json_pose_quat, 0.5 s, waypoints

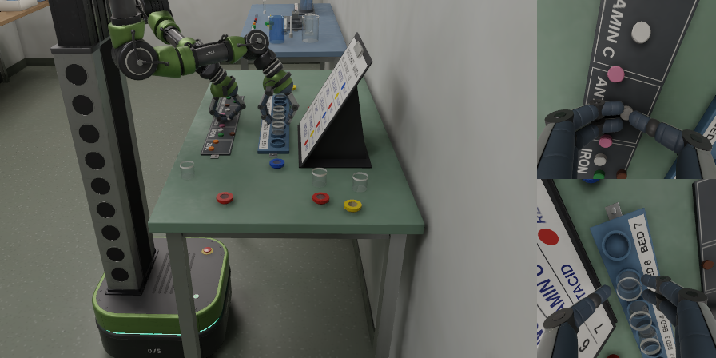R 457 -59 72, 1 0 -100, -98 22 -1, 41, tips 0 -29 146, 12 28 146, -12 29 147. L 280 83 10, 6 1 -100, 98 20 6, 6, tips 0 12 129, 12 -12 131, -12 -11 131. Base. Camera 500 -1462 655, -5 87 -49, 100 4 -2
{"right": {"position": [0.457, -0.059, 0.072], "rotation": [0.002, -0.626, 0.780, -0.002], "gripper": 0.041, "thumb": [0.000, -0.029, 0.146], "index": [0.012, 0.028, 0.146], "middle": [-0.012, 0.029, 0.147]}, "left": {"position": [0.280, 0.083, 0.010], "rotation": [0.021, 0.632, 0.774, 0.023], "gripper": 0.006, "thumb": [0.000, 0.012, 0.129], "index": [0.012, -0.012, 0.131], "middle": [-0.012, -0.011, 0.131]}, "base": [0.000, 0.000, 0.000]}

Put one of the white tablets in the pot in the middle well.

{"right": {"position": [0.468, -0.176, 0.088], "rotation": [0.002, -0.579, 0.816, -0.001], "gripper": 0.044, "thumb": [0.000, -0.031, 0.145], "index": [0.012, 0.030, 0.146], "middle": [-0.012, 0.030, 0.147]}, "left": {"position": [0.281, 0.084, 0.022], "gripper": 0.000, "thumb": [0.000, 0.008, 0.127], "index": [0.012, -0.008, 0.129], "middle": [-0.012, -0.008, 0.129]}}
